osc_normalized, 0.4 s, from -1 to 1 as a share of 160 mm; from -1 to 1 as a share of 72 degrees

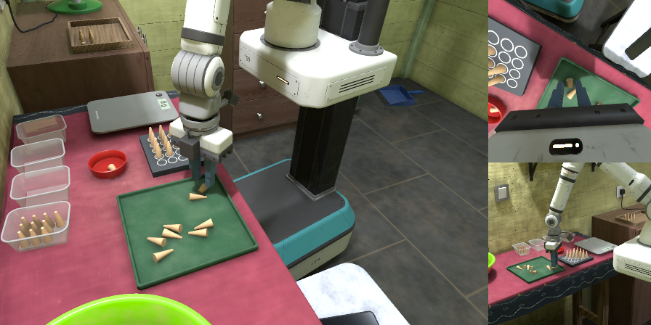R 468 241 40, 0 0 -100, -41 91 0, 23. Base. Camera 715 721 506, -46 -64 -62, -83 56 4

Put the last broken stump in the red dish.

[0.000, 0.005, -0.079, 0.000, 0.000, 0.012, 0.58, 0.000, 0.000, 0.000]
